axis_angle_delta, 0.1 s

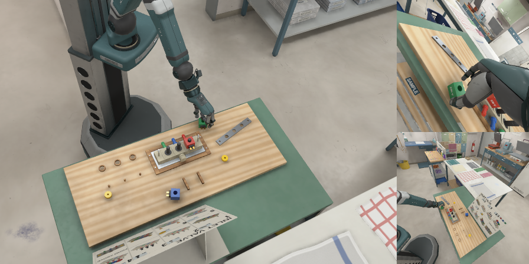R 538 -176 50, 5 -7 -100, 95 -31 7, 36, tips 15 11 125, 15 82 125, 6 43 74. Base. Camera 791 -979 1264, -17 51 -84, 90 44 8

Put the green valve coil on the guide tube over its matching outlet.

position: 0.0 -0.2 -0.1; rotation: 0.56 -0.29 -0.78 21.9; gripper: 3.6; thumb: 0.0 0.0 0.0; index: 0.0 0.1 0.0; middle: 0.0 0.0 -0.1
